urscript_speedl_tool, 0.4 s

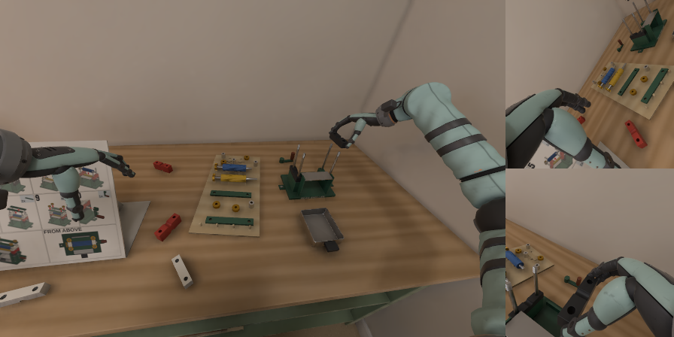R 298 262 496, -49 87 -10, -21 0 98, 70, tips 13 -2 105, 20 81 105, 5 80 105. L -253 234 211, 2 100 8, -27 8 -96, 81, tips 13 11 103, 21 -89 104, 5 -90 105. Base. Camera 476, 3 63 78, 100 -4 0

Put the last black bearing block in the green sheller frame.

speedl(in_tool([-0.023, -0.003, 0.032, -0.07, 0.17, -0.01]), a=5) # right
rq_move(82) # right
set_thumb([0.000, 0.000, 0.000]) # right
set_index([0.000, 0.000, 0.000]) # right
set_middle([0.000, 0.000, 0.000]) # right
speedl(in_tool([0.000, 0.000, 0.000, 0.00, 0.00, 0.00]), a=5) # left
rq_move(0) # left
set_thumb([0.000, 0.000, 0.000]) # left
set_index([0.000, 0.000, 0.000]) # left
set_middle([0.000, 0.000, 0.000]) # left
set_base([0.000, 0.000, 0.000])
